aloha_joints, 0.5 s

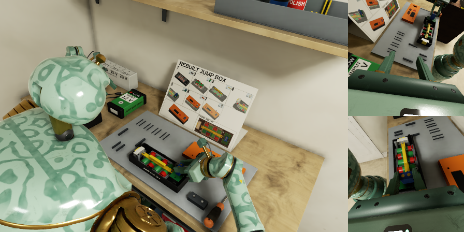R joints 56 46 -54 113 -98 72 -68, 427 -62 102, -9 81 -57, 99 11 0, 31. L joints 34 46 23 93 161 -150 -172, 454 401 201, 25 -77 -58, -95 -30 0, 54. Torso joints 286. Base. Camera -56 -440 804, 59 52 -61, 69 -72 5
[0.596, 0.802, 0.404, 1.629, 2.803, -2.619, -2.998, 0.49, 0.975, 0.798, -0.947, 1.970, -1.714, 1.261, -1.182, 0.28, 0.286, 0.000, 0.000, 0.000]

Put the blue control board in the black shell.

[0.595, 0.802, 0.404, 1.630, 2.803, -2.619, -2.998, 0.49, 0.928, 0.788, -0.962, 1.930, -1.703, 1.231, -1.251, 0.21, 0.286, 0.000, 0.000, 0.000]
